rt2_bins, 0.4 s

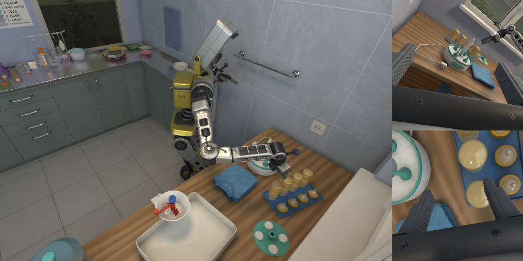R 466 -434 184, 35 26 -90, 48 -88 -7, 68. L 251 307 305, 62 -78 -7, -70 -60 40, 110. Base. Camera 74 -1165 988, -4 78 -62, 100 7 3

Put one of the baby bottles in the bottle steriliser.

0 129 103 116 110 137 112 97 128 128 128 128 128 128 0 128 128 128
